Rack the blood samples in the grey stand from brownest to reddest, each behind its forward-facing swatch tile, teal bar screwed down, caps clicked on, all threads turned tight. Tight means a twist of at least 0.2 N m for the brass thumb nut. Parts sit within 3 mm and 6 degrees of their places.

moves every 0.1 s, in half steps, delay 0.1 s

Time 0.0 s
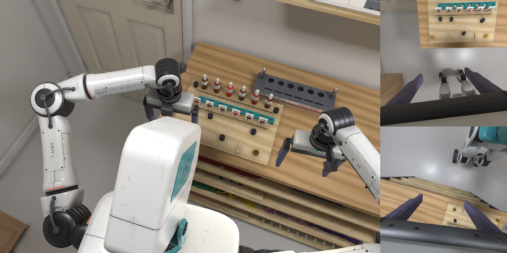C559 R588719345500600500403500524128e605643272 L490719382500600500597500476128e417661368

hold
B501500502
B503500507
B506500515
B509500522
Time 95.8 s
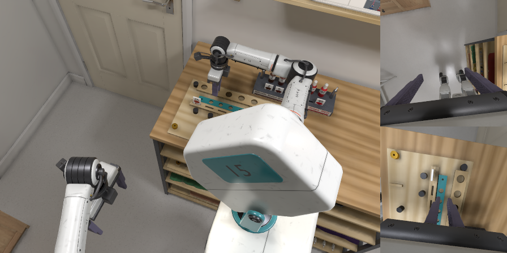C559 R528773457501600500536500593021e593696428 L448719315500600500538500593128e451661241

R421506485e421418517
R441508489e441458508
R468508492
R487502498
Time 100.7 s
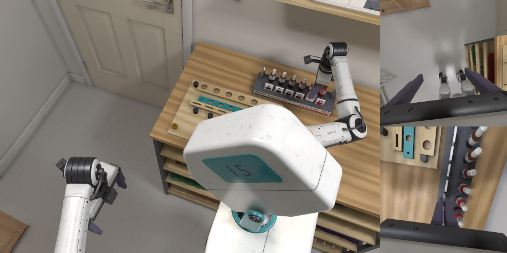C559 R637774454500600499536501593004e635721381 L448719315500600500538500593128e451662241

hold
R498504501
R496506501
R498506501
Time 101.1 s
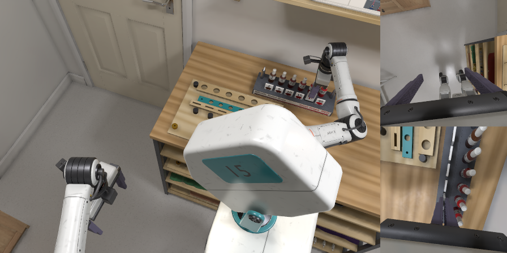C559 R637775454500600500536500593004e635722380 L448719315500600500538500593128e451662241

R500506500
R499508498
R499508498
hold
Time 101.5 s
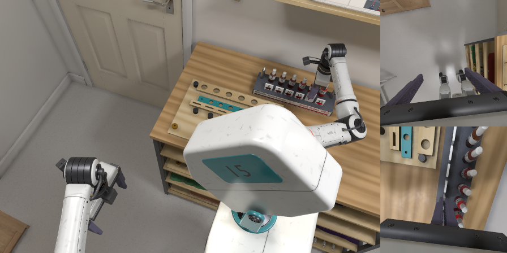C559 R637776454500600500536500593004e635722380 L448719315500600500538500593128e451662241

hold
hold
R500512500
R500524500
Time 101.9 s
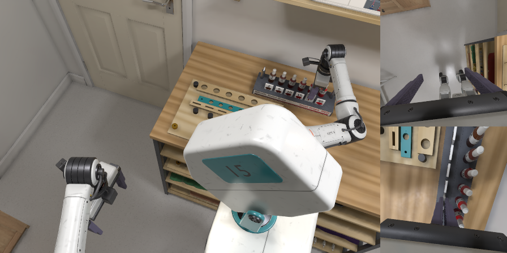C559 R637778454500600500536500593004e635723380 L448719315500600500538500593128e451662241

R500522500
R500512500500500500517
R500504500
hold
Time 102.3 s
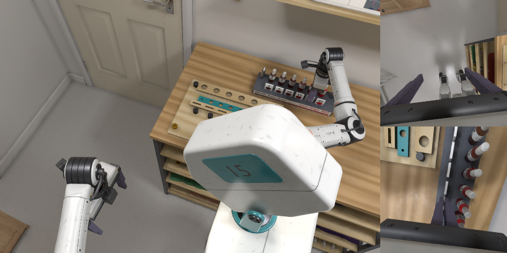C559 R637781454500600500536500593004e635724380 L448719315500600500538500593128e451662241

hold
R500496500
R496472499e499498503
R485448499
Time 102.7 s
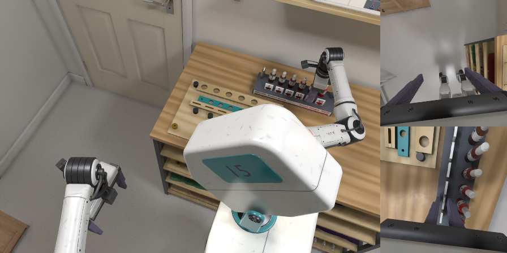C559 R636778454500600500537500593021e634723380 L448719315500600500538500593128e451662241

R454454497
R425474492500500500514
R408496490
R403510489
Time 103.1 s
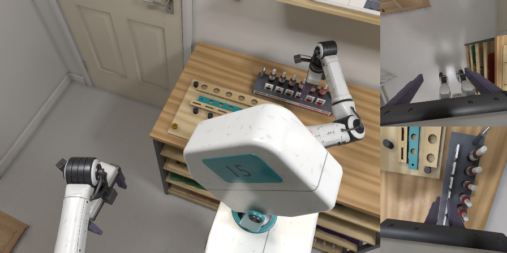C559 R622772453501600500536499593032e634724381 L448719315500600500538500593128e451662241

R404516491e482526515
R404518491e479526520
R402518492e478520522
R403518489e477516525
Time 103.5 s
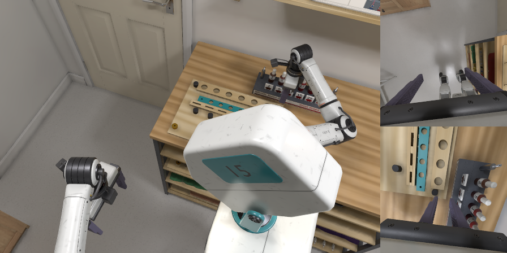C559 R600776451501600500537499593035e630729385 L448719315500600500538500593128e451662241

R403520489
R404520491
R404518491501498502500
R404518491
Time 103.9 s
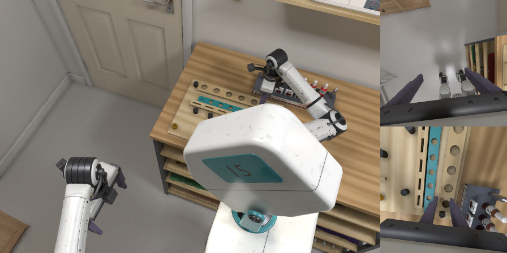C559 R579780449501600500536499593035e624731392 L448719315500600500538500593128e451662241

R404516491e472492546
R408518490e475478549
R423520493e478482540
R443518494
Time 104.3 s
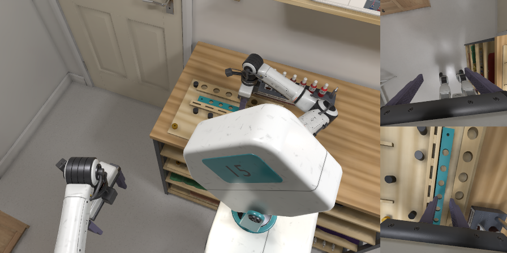C559 R559784447501600501536499593035e618728402 L448719315500600500538500593128e451662241

R470512498
R491504499
hold
hold
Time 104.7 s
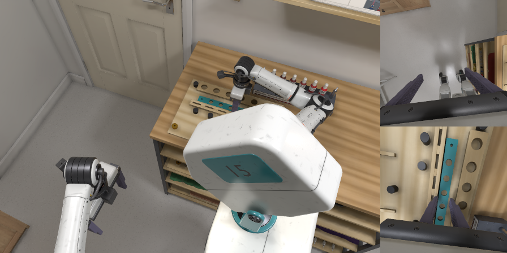C559 R555786447500600500536499593035e616728404 L448719315500600500538500593128e451662241

R505502515
R510504528
R511508526
R508512516
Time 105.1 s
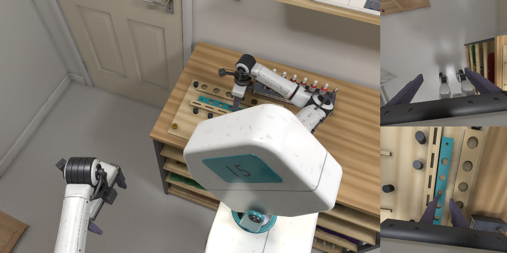C559 R557787451500600500536500593035e616727405 L448719315500600500538500593128e451662241

R503512508500500500500
R501510504
R501512504
hold
R503512508
R505512513
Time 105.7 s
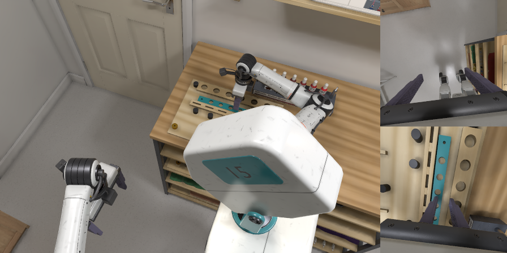C559 R557787451500600500536500593034e616727405 L448719315500600500538500593128e451662241

R506512517
R506512517
R508512516
R506510513
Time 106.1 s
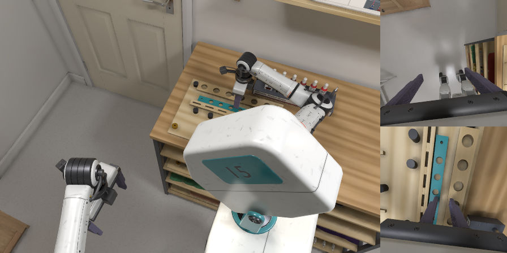C559 R558787454500600500536500593035e615727406 L448719315500600500538500593128e451662241

R503500501
R498490488
R491488474
R489492468
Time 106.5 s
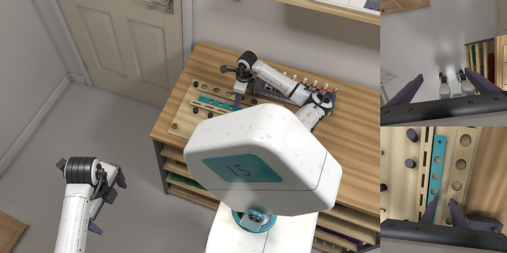C559 R558786453500600500536500593035e616727405 L448719315500600500538500593128e451662241

R493498479
hold
hold
hold
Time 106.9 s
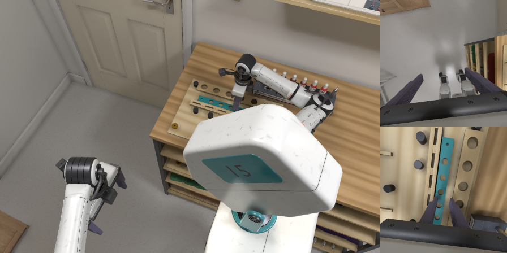C559 R556786450500600500536500593035e616727405 L448719315500600500538500593128e451662241

R495500491
R492500484
R495500487
hold
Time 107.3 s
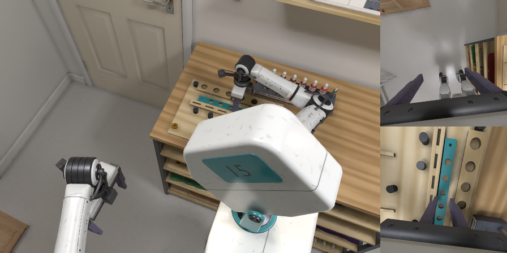C559 R555786447500600500536500593035e616728404 L448719315500600500538500593128e451662241

hold
hold
R505502515
R509506526
R509510525
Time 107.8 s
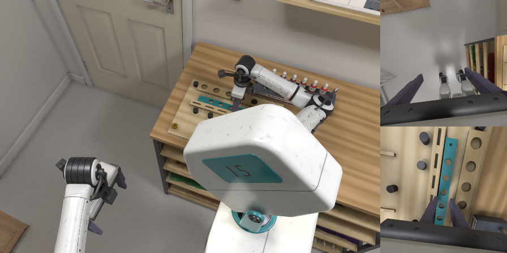C559 R556786449500600500536500593035e616727405 L448719315500600500538500593128e451662241

R505514515
R501512508
R499512504
hold
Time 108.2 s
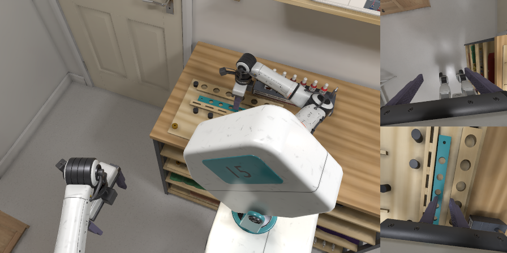C559 R557787452500600500536500593035e616727405 L448719315500600500538500593128e451662241

hold
R503512509
R505512513
R506512517
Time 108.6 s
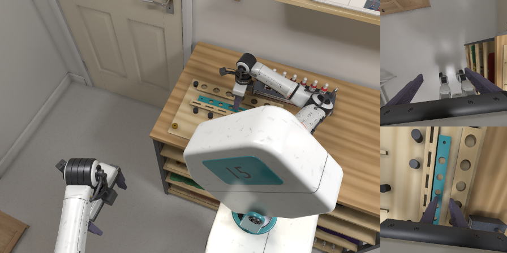C559 R557787453500600500536500593035e616727405 L448719315500600500538500593128e451662241

R506512517
R505512515
R506510511
R503500501
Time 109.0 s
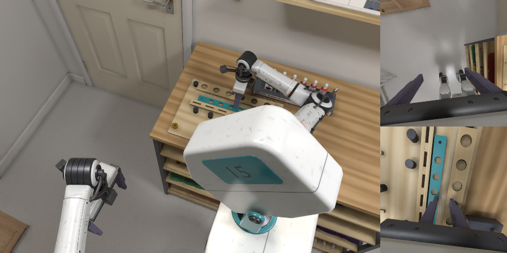C559 R558787455500600500536500593035e615726406 L448719315500600500538500593128e451662241

R498490488
R491488474
R489492468
R492498477
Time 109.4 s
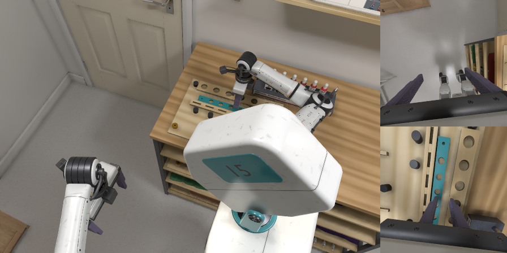C559 R557786451500600500536500593035e616727405 L448719315500600500538500593128e451662241

hold
hold
hold
R495500493
R493500486
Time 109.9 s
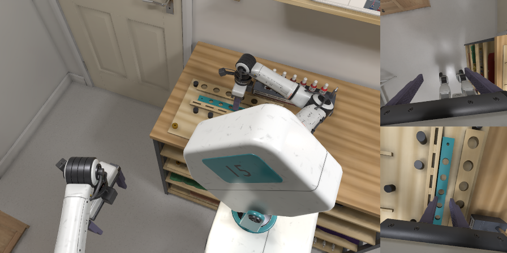C559 R556786449500600500536500593035e616727405 L448719315500600500538500593128e451662241

R496500489
hold
R500502500
hold
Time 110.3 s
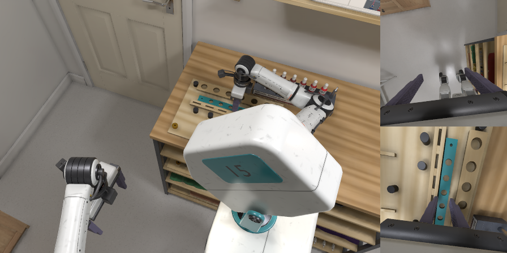C559 R555786447500600500536500593035e616728404 L448719315500600500538500593128e451662241

hold
R500502500
R500508500
R500512500
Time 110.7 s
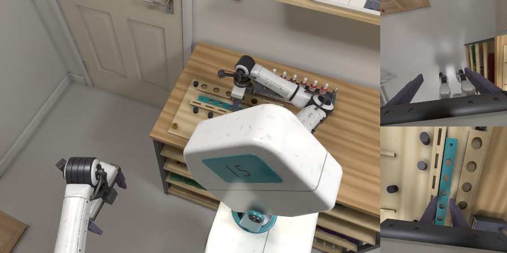C559 R555786447500600500536500593035e616728404 L448719315500600500538500593128e451662241

R500514500
hold
hold
hold
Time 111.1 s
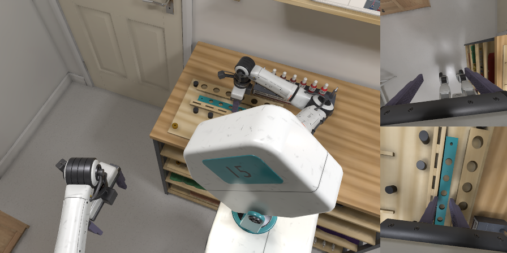C559 R555787448500600500536500593035e616728404 L448719315500600500538500593128e451662241

R500504500
R500498500
R500492500
R500490500
R500492500
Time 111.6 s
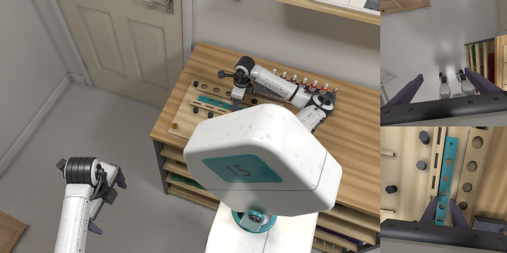C559 R555787448500600500536500593035e616728404 L448719315500600500538500593128e451662241

hold
R500500500
hold
R501500502
R505502513
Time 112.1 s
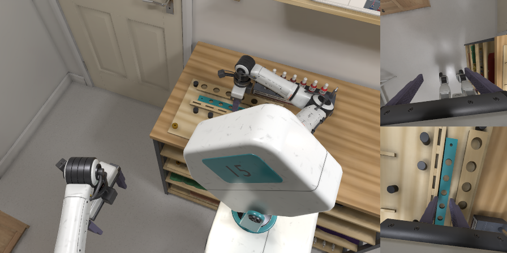C559 R555786447500600500536500593035e616728404 L448719315500600500538500593128e451662241

R509506525
R509510525
R506512517
R503512508
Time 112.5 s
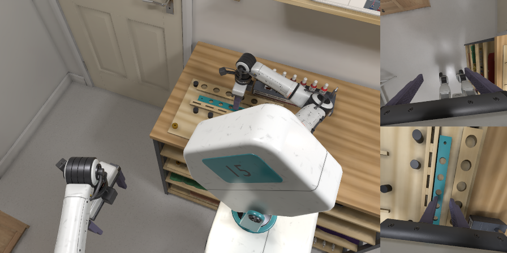C559 R557787452500600500536500593035e616727405 L448719315500600500538500593128e451662241

R501512504
hold
R501512504
R503512508
R504512511
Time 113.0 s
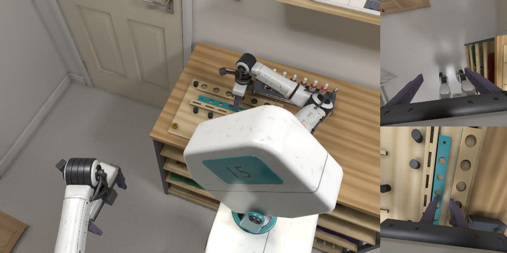C559 R557787452500600500536500593034e616727405 L448719315500600500538500593128e451662241

R505512513
R504510511
R503500501
R499490490
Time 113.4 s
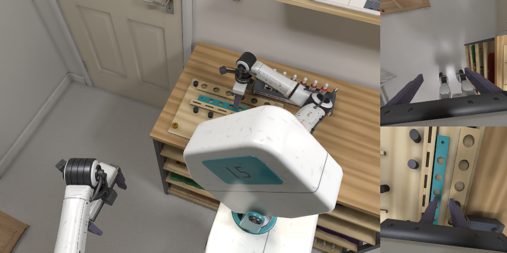C559 R558787454500600500536500593035e615727406 L448719315500600500538500593128e451662241

R492488477
R490492472
R493500481
hold
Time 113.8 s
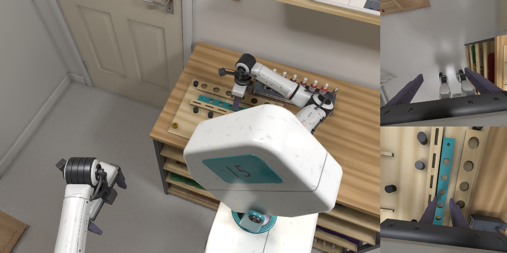C559 R556786449500600500536500593035e616727405 L448719315500600500538500593128e451662241

hold
hold
R504500511500498500500
R508504523
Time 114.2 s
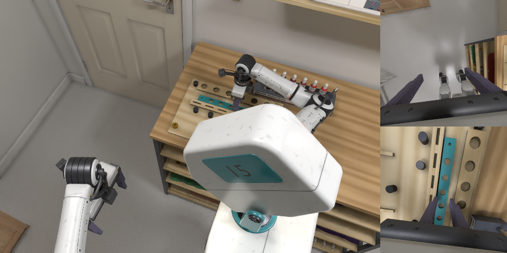C559 R556786450500600500535500594035e616727405 L448719315500600500538500593128e451662241

R505510521
R503512514
R502510506
R501512502
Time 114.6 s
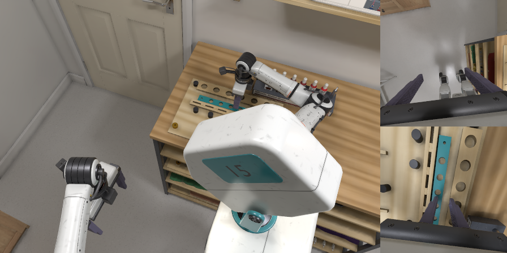C559 R557787453500600500535500594035e615727406 L448719315500600500538500593128e451662241

hold
R501512502
R504512505
R505512509
